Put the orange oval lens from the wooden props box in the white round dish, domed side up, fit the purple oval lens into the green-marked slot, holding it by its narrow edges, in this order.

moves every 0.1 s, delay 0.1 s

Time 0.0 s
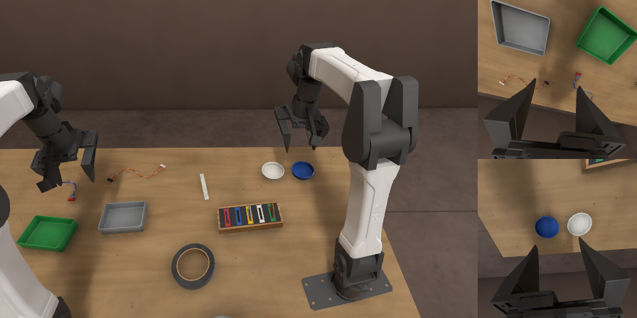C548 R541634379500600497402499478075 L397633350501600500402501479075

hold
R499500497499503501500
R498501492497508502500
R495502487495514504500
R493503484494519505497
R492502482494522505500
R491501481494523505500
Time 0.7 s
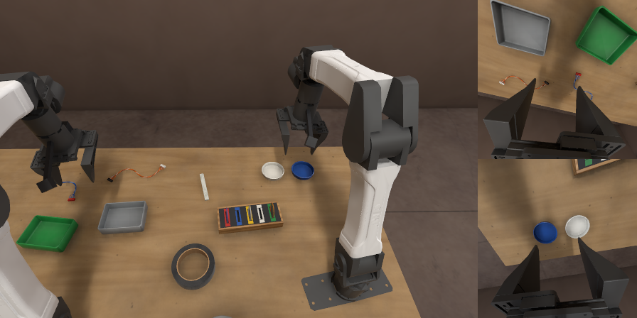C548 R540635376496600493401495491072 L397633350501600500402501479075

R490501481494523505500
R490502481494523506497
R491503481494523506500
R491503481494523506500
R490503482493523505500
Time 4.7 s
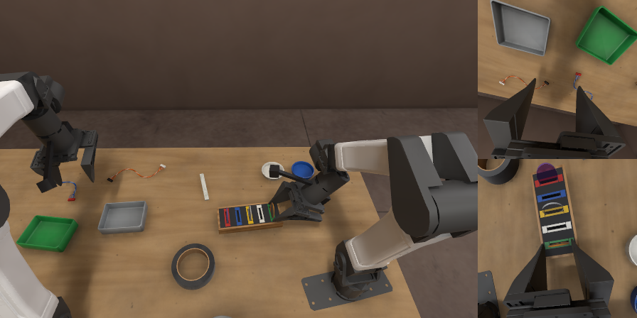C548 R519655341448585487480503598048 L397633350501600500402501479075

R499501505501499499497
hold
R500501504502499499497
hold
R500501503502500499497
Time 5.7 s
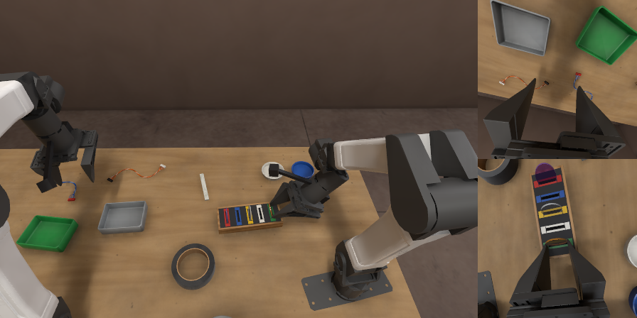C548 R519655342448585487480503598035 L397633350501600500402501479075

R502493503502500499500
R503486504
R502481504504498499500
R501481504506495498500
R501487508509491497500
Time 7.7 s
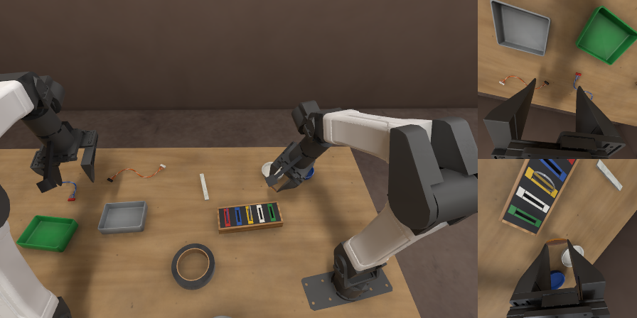C548 R521649358469594513420467550035 L397633350501600500402501479075

R501504517515482494500
R501506514514482494500
R501504514514482494500
R501503514515482494500
R501503514515482494500
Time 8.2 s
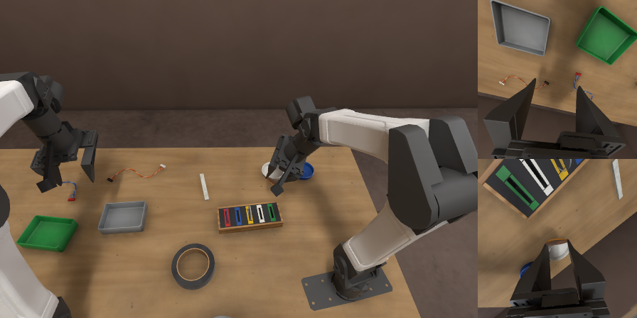C548 R522650365472592526408466520035 L397633350501600500402501479075

R501503514515482494500
R500502514516482495500
R500502515516482495500
R500502515516482494500
R500501515516482494500
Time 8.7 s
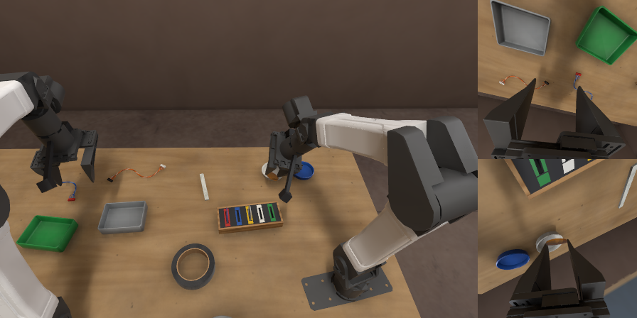C548 R522651371471588538404473489035 L397633350501600500402501479075

R499502514515482495500
R498503513515481496500
R500506513514482496500
R502507514514483495500
R502507514514483495500
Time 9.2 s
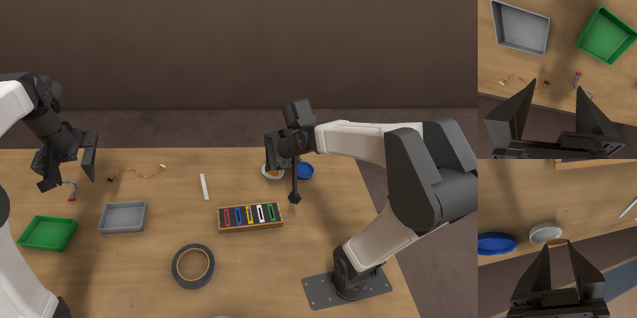C548 R522653377466581547409485460035 L397633350501600500402501479075

R502507514513483495500
R502507511511485496500
R501507508508489497500
R501506504504493498500
hold
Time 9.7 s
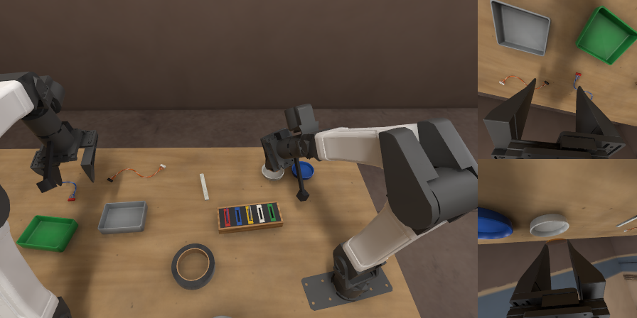C548 R522654383460574554420501439035 L397633350501600500402501479075

hold
hold
R504509502501501500500
R506515505502502499500
R506518504
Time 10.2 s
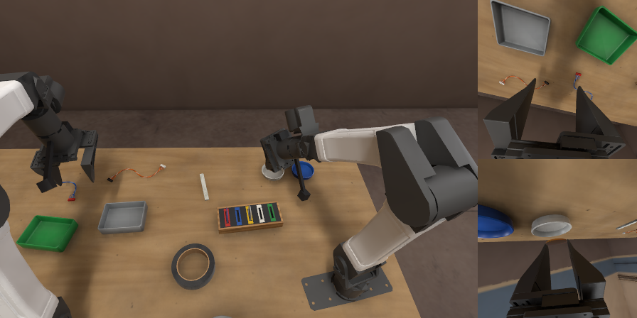C548 R523655384459573555422503438035 L397633350501600500402501479075

R504518502
R503514500
R503512498500500500500
R503510497
R502510497499499500500
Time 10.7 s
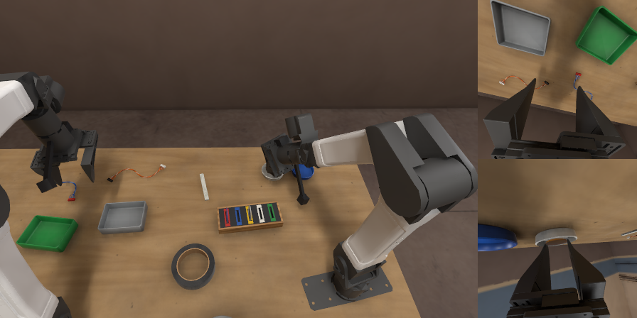C548 R524660384460573556421503439035 L397633350501600500402501479075

R502510497
R503509497
hold
R502507497
hold
hold
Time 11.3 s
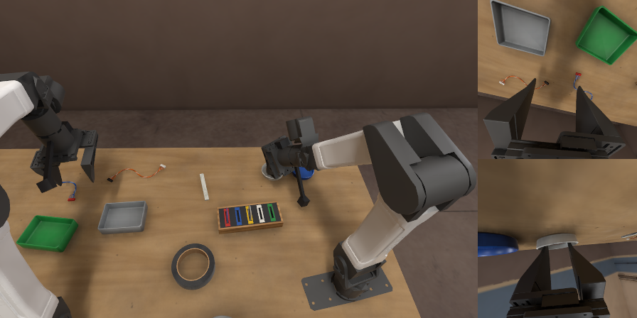C548 R524662384459572556422503438035 L397633350501600500402501479075

R503507496499500500508
hold
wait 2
R501498496498499499500
R498482497499499498500
R494471494499496496503
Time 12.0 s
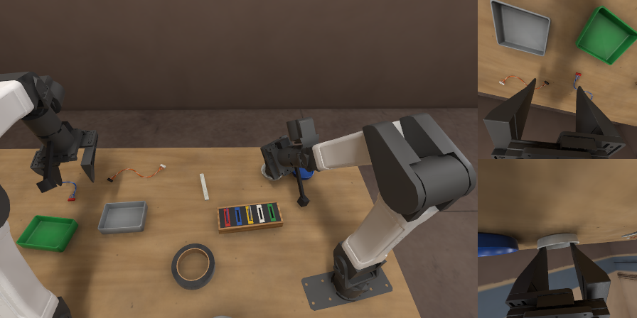C548 R524662384459571557422504438043 L397633350501600500402501479075

R487466490500491493500
R481469484499486490504
R479475479497484489500
R479481477496484488500
R480485476495484487500
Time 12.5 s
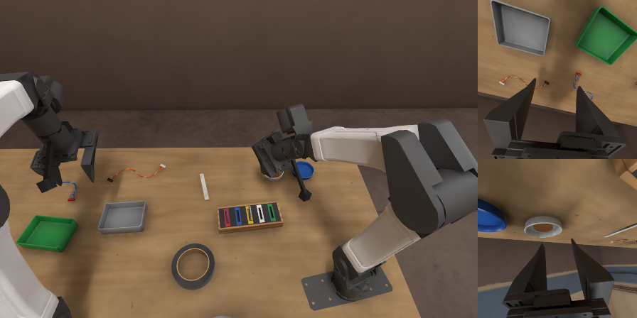C548 R519653378460578547431508428049 L397633350501600500402501479075

R479486475495483486505
R479485475495483486500
R479487475495483487500
R479489474494483487500
R479491474494483487503
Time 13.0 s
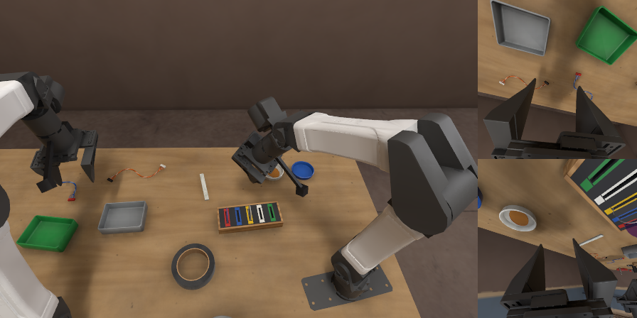C548 R510647367466588532453513413054 L397633350501600500402501479075

R479492475495484486500
R479494475495484487500
R479496475495484487500
R479498475495483487500
R479500475495483487500
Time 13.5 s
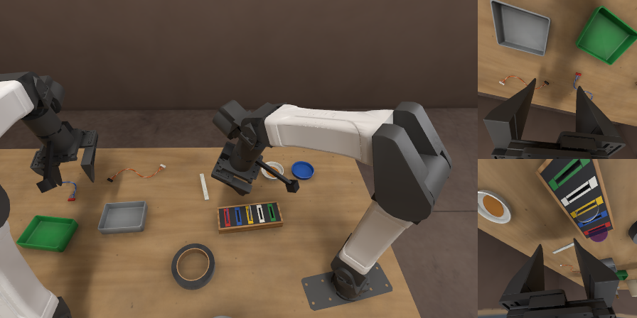C548 R502644356477596517478512403057 L397633350501600500402501479075

R479501475495483487503
R480503475495483487500
R480504475495483487500
R479505474495483487500
R481505477496485488500
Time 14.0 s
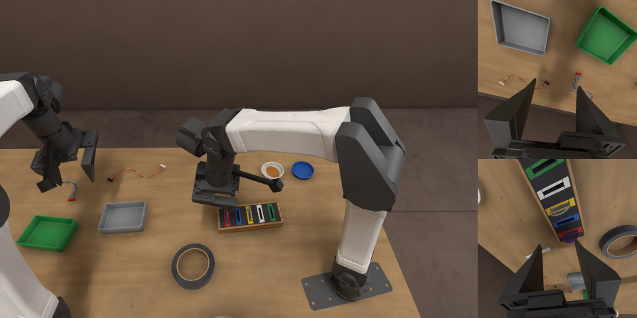C548 R494644346492600506504506400060 L397633350501600500402501479075

R485504481497488490500
R490503488498492493500
R494502493499495496500
R496501498
hold
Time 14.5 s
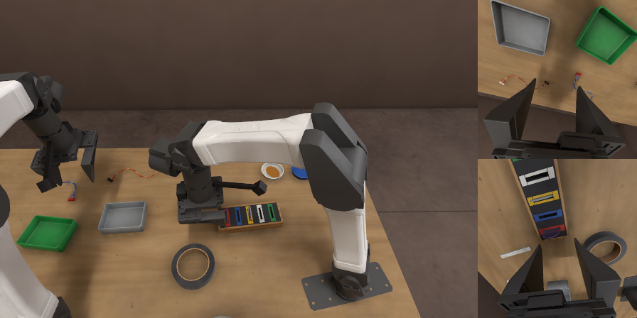C548 R489646338504600501519500402060 L397633350501600500402501479075

hold
R504504506499499506497
R510508511497499512496
R511512511497499513500
R509513509498500510497
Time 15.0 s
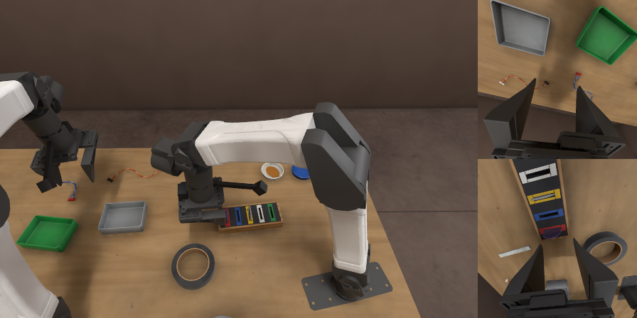C548 R489647339499600499521499402056 L397633350501600500402501479075

R505516505499500505500
R503518501499500501497
R503515500
R502512501
R502510500
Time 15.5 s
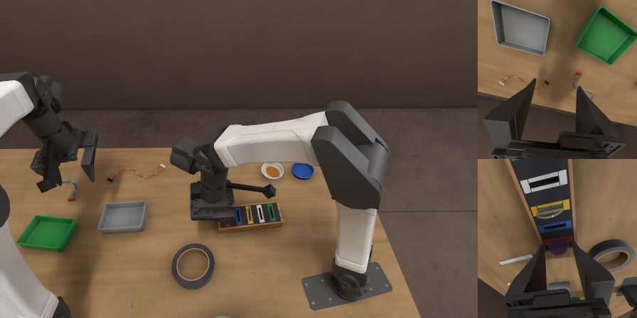C548 R491653342492600497520499402050 L397633350501600500402501479075

hold
hold
hold
R497501497500500492500
R493498495501500486500
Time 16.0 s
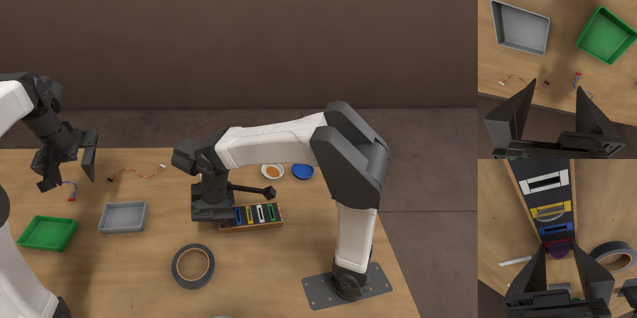C548 R491654342492600498520499402050 L397633350501600500402501479075

R493497496502500486500
R494497497
hold
R497500500500500499500
R498501500
